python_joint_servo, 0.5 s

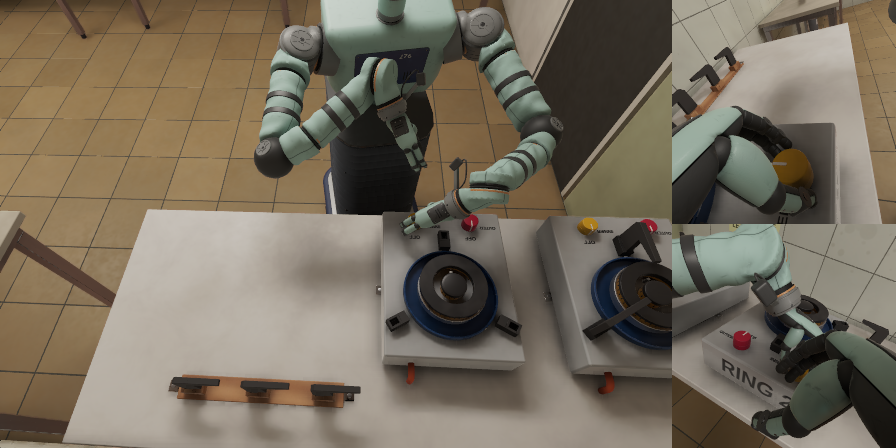R joints 84 36 -47 138 98 -132 164, 409 23 980, 3 49 -87, 100 -9 -2, 44, tips 13 11 105, 18 67 105, 3 68 105. L joints 77 36 -44 84 120 -88 25, 529 -4 889, -40 -16 -90, -44 90 4, 44, tips 13 -10 105, 18 -67 105, 3 -67 105. Torso joints 156. Base. Camera 988 -216 1673, -52 3 -85, 11 99 -4
right.servo_j([1.475, 0.633, -0.814, 2.402, 1.708, -2.307, 2.868])
right.gripper.move(0.044)
right.move_thumb(0.013, 0.011, 0.105)
right.move_index(0.018, 0.067, 0.105)
right.move_middle(0.003, 0.068, 0.105)
left.servo_j([1.339, 0.631, -0.770, 1.470, 2.101, -1.532, 0.434])
left.gripper.move(0.044)
left.move_thumb(0.013, -0.010, 0.105)
left.move_index(0.018, -0.067, 0.105)
left.move_middle(0.003, -0.067, 0.105)
torso.move(0.156)
base.move(0.000, 0.000, 0.000)

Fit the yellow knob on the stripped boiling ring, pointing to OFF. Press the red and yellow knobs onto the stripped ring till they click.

right.servo_j([1.472, 0.633, -0.813, 2.402, 1.706, -2.307, 2.865])
right.gripper.move(0.045)
right.move_thumb(0.013, 0.010, 0.105)
right.move_index(0.018, 0.068, 0.105)
left.servo_j([1.375, 0.648, -0.767, 1.479, 2.138, -1.554, 0.467])
left.move_thumb(0.013, -0.011, 0.105)
left.move_index(0.018, -0.068, 0.105)
left.move_middle(0.004, -0.067, 0.105)
